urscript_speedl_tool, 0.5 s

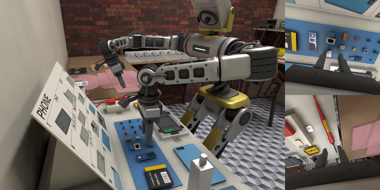R -103 321 913, 33 94 10, -31 0 95, 33. L 16 366 530, -2 100 -1, -23 1 97, 37. Base. Camera 409, 0 39 92, 100 0 0

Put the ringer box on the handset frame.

speedl(in_tool([0.000, 0.000, 0.000, 0.00, 0.00, 0.00]), a=5) # right
rq_move(178) # right
speedl(in_tool([0.061, -0.026, 0.001, -0.02, 0.03, 0.05]), a=5) # left
rq_move(170) # left
set_base([0.000, 0.000, 0.000])
